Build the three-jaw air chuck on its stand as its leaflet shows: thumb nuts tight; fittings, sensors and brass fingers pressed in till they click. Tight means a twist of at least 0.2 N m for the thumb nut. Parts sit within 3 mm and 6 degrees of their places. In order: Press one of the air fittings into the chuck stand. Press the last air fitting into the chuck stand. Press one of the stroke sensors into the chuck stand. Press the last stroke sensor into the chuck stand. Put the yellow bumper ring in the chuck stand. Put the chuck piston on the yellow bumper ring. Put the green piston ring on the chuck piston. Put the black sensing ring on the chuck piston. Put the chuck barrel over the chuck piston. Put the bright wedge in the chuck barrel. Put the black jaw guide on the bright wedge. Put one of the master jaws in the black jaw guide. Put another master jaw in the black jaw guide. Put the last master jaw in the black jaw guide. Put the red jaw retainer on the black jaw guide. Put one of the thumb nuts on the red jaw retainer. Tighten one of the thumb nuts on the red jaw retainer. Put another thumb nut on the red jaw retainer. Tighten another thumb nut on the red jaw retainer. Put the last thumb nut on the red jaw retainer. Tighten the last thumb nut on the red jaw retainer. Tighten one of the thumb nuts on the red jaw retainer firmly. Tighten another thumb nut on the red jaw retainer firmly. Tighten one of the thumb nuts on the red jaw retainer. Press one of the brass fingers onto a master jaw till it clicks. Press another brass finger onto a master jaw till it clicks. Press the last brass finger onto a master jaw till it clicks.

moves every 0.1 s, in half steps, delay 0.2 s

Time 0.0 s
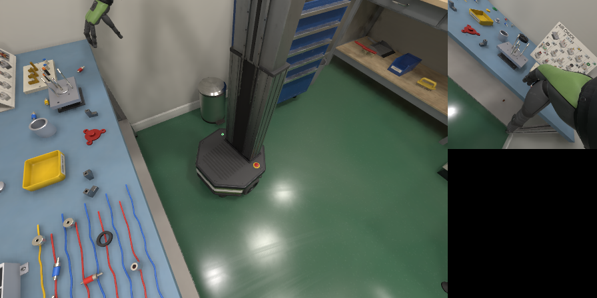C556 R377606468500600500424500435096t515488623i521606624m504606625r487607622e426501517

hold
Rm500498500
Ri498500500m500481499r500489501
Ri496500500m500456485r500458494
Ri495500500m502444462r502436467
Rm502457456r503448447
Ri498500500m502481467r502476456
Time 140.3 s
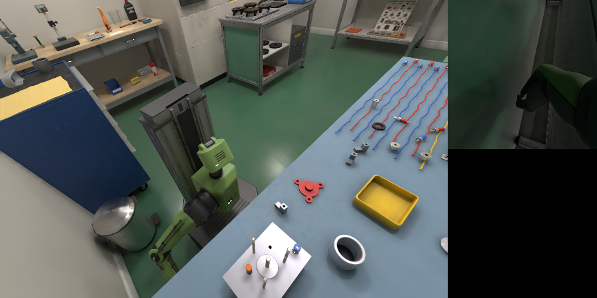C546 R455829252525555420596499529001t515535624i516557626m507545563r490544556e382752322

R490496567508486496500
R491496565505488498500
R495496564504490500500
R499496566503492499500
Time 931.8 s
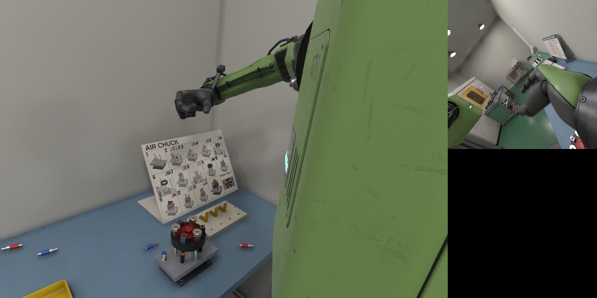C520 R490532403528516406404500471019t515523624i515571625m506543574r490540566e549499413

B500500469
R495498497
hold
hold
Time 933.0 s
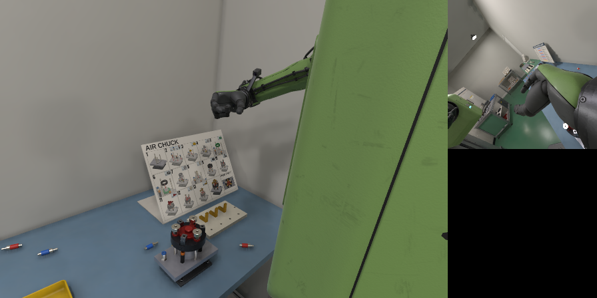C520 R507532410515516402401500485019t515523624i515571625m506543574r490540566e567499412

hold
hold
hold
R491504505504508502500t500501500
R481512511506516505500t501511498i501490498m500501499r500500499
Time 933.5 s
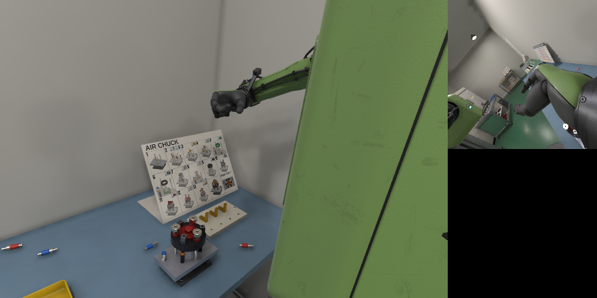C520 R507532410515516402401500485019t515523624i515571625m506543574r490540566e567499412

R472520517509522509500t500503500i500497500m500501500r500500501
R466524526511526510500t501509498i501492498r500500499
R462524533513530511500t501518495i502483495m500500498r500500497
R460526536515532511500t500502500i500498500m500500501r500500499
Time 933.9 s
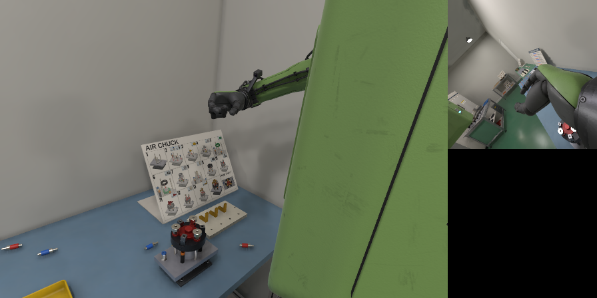C520 R503535413502522402400496497011t516529624i516566625m506544573r490540566e569501411

R461526539514534509500t500507498i501493499m500500498r500500499
R463526540514534509500t499487503i498512503m500500502r500500502
R464524543514534509500r500500502
R466524548514536507500i498509502
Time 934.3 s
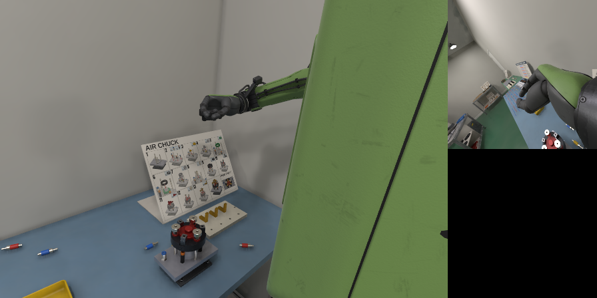C520 R495540420481529406402489516000t516536622i516559623m506544573r490540564e570505410

R467524551513536506500
R470524552511534505500
R472526553511534505500
R475524557511536505500
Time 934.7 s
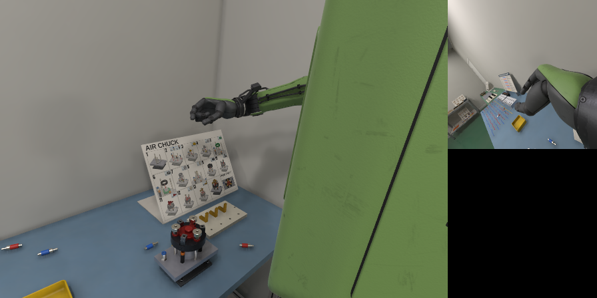C520 R486546431454537419411480541013t515527624i515567625m506544574r490540566e572512409

R479522557512536503500
R481524558511536501500
R484526557511536501500
R488528558509536500500
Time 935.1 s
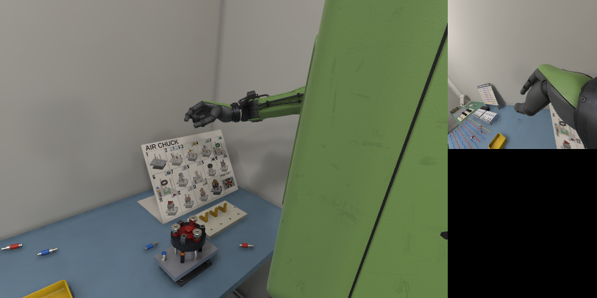C520 R481551442437540434423474558014t515527624i515567625m506544574r490540566e573516408

R491528560507536499500
R493528561507536499500
R496530560507536499500
R501530558506536496500
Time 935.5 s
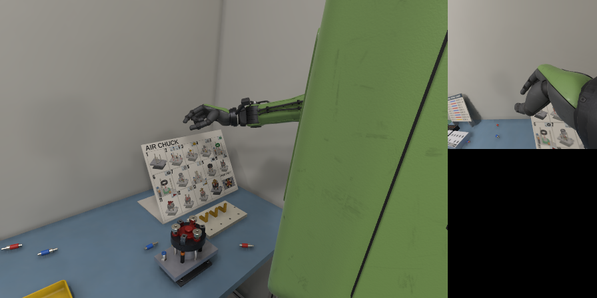C520 R478556456422544455440470575014t515527624i515567625m506544574r490540566e573522406

R504532555505538494500
R508534553503538493500
R512538550502536492500
R512540548502536492500
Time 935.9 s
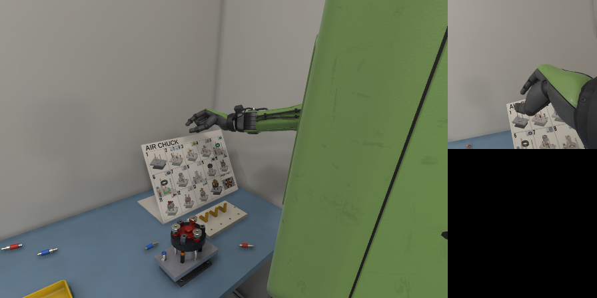C520 R478564471414548483464468588014t515527624i515567625m506544574r490540566e571529404

R515540547500534491500
R517542544498534490500
R519544538497536488500
R522546533495534487500
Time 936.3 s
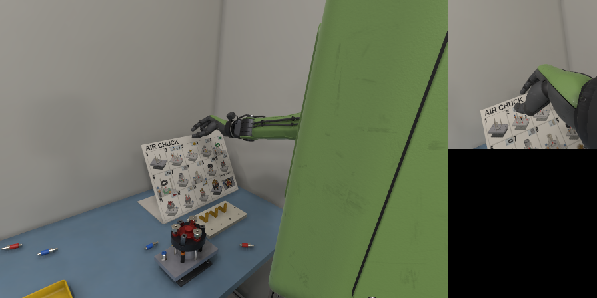C520 R480572480415553502483469593014t515527624i515567625m506544574r490540566e569534402

R523548526495534487500
R525550523494534486500
R525552517492532485500
R526552510490532484500
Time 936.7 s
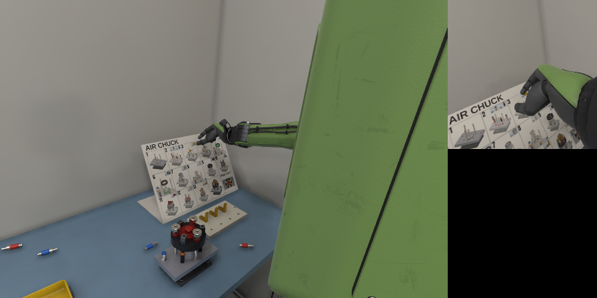C520 R486582488423560521504472596014t515527624i515567625m506544574r490540566e566540400

R527552504488530483500
R527552500488530483500
R526554492486528482500
R525554485484528481500
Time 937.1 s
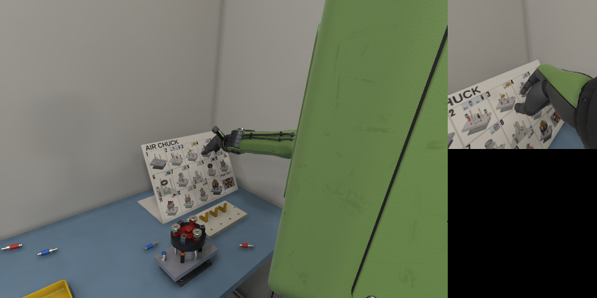C520 R492593491437571533524478595014t515527624i515567625m506544574r490540566e562546398

R524552478483528481500
R520550472483526481500
R518550467481524480500
R518550462479524479500
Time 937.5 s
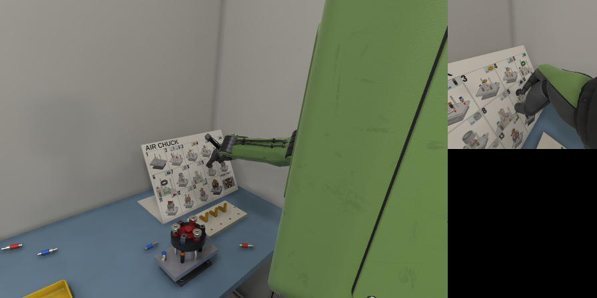C520 R498605489454582535540484590014t515527624i515567625m506544574r490540566e556550395

R514546456479522479500
R513542451478520481500
R511540445476520480500
R508538442476518480500
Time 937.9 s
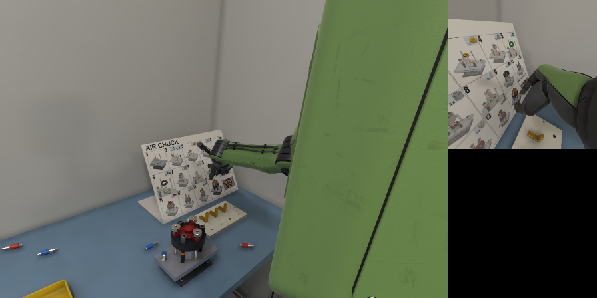C520 R503617479474593527555491583014t515527624i515567625m506544574r490540566e549556392

R504530444478516481500
R504526446479514483500
R501520452481510484500
R500514458482508487500
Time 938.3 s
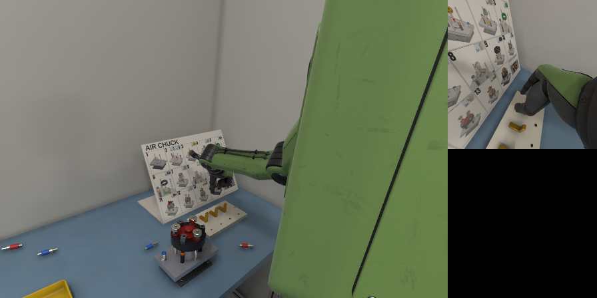C520 R505624468488598514563496577014t515527624i515567625m506544574r490540566e545558389

R499510466487506489500
R500508473490506493500
R498504486
hold
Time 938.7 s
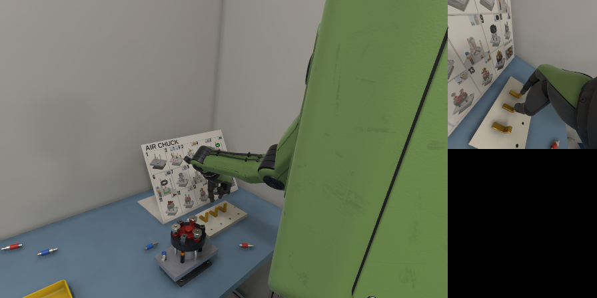C520 R506628459498600502568500573014t515527624i515567625m506544574r490540566e541560387

hold
hold
hold
R501500498501498498500
R504502497501496498500
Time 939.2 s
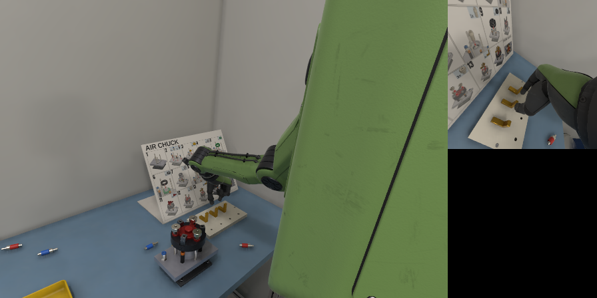C520 R506628457499600500569501572014t515527624i515567625m506544574r490540566e540560387

R504504495501496498500
R502502496501496498500
R501502498
hold
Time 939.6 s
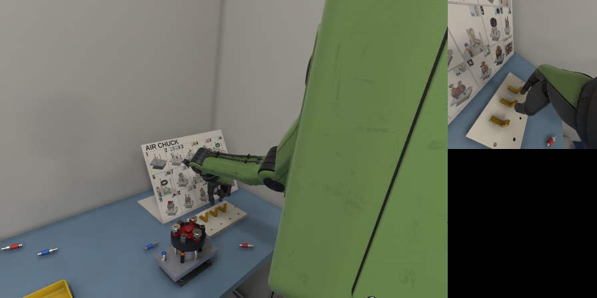C520 R507629456500600500567500574014t515527624i515567625m506544574r490540566e541560387

R500500500
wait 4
R501500498
hold
hold
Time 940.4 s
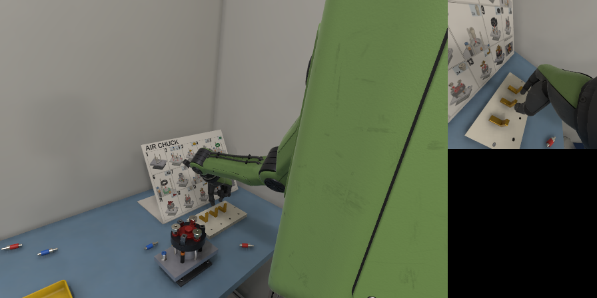C520 R507629456500600500567500575014t515527624i515567625m506544574r490540566e541561387

hold
R500504500e502510501
R500518500e502524501
R498534499e500536500
R498540499e500542500
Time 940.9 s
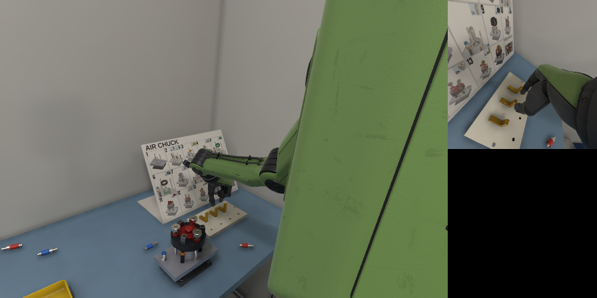C520 R507630456500600500567499575014t515527624i515567625m506544574r490540566e542563387

R497536501e500538500
R500522500e500524500
R500506500
hold
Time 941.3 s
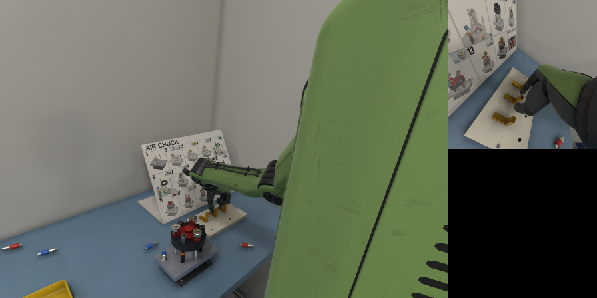C520 R507638456500600500567500575014t515527624i515567625m506544574r490540566e542569387

hold
hold
hold
hold
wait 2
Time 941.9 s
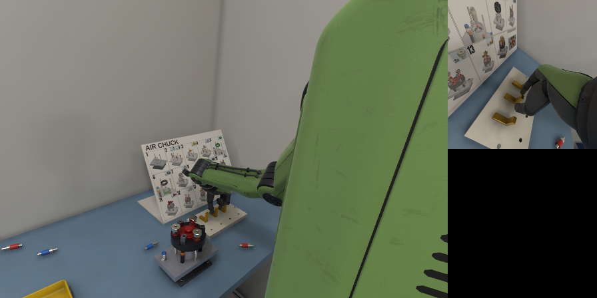C520 R507638456500600500567499575014t515527624i515567625m506544574r490540566e542570387

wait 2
Rt500504500i501496500
hold
Rt500504500i500496500
Rt500504500i500496500
Ri500496500
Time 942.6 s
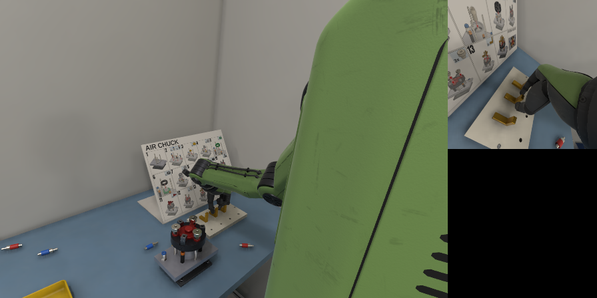C520 R507638456500600500567499575008t515530624i516563625m506544574r490540566e542570387

Rt500503500i501496500
Rt500503500i501495500
Rt499503500i500495500
Rt500504500i499500500
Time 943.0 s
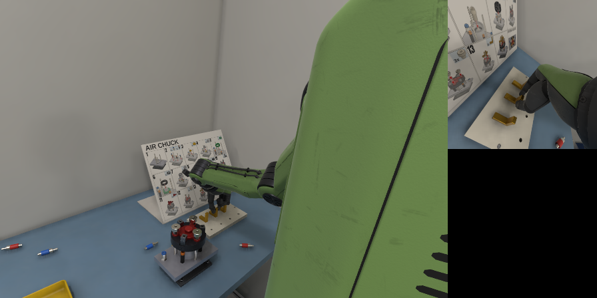C520 R507638456500600500567499575003t515533624i516560625m506544574r490540566e542570387

Rt500503499i500497499
Rt501507498i501492497m500500497r500500498
Rt501509496i502487495r500500497
Rm500500497
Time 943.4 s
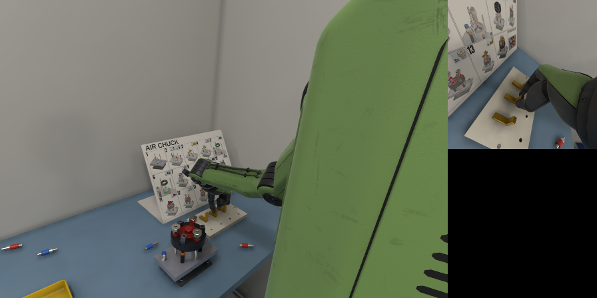C520 R507638456500600500567499575002t515535624i516559626m506544574r490540566e542570387

Rt501511496m500500497r500500497
Rt501512497i502490497m500500497r500500497
Rm500500497
Rm500500497r500500497
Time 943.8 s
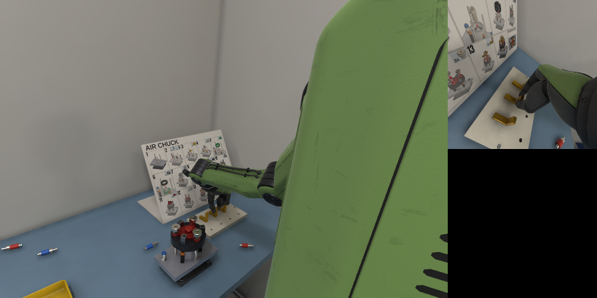C520 R507638456500600500567499575001t515534624i516557625m506544570r490540562e542570387

R500494500
R500482500t500510497i501488496m500500497r500501497e500482500
R500466500e498464499
R498456499t501510497m500500497r500501498e498456499
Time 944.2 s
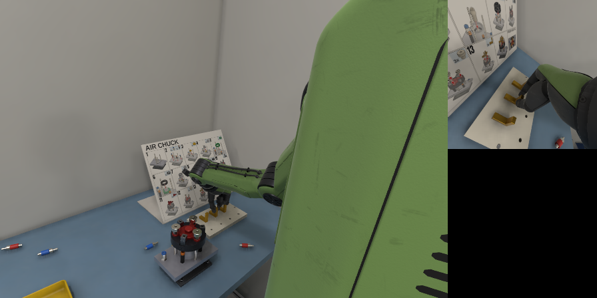C520 R507637456501600501567499575000t515536624i516558626m506544567r490540559e542570387

R499464497e500464500
R501478498e500478500
Rm500501498r500501499
hold
